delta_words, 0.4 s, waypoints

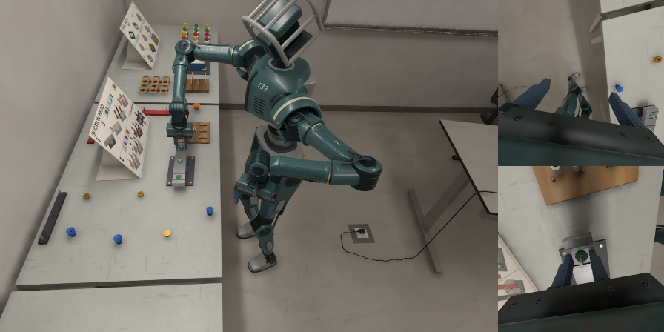R -240 1044 1110, 0 100 -1, 100 0 7, 30. L 80 880 660, 0 100 0, -94 0 35, 110. Base. Camera 1970, 5 72 69, 100 -7 0

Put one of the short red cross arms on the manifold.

R left 8 up 37 away 15 tipaway 0 open 10 L right 0 tipnear 1 B499500500
